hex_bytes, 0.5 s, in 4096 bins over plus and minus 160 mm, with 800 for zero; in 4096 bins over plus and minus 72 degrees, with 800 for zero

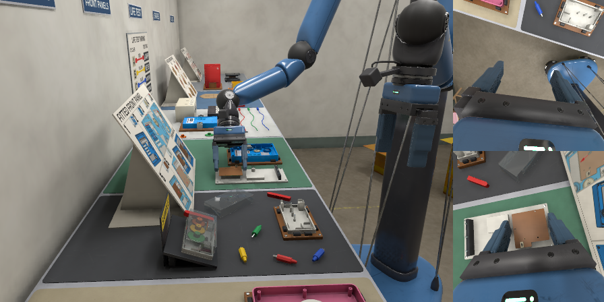R 4 390 997, 2 75 -66, -100 1 -2, 74. L 310 221 618, -7 99 -9, -12 8 99, 94. Base. Camera 1227, -1 32 95, 100 2 0

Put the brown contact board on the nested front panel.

8797EA73E800800800501800800800800800800000800800800
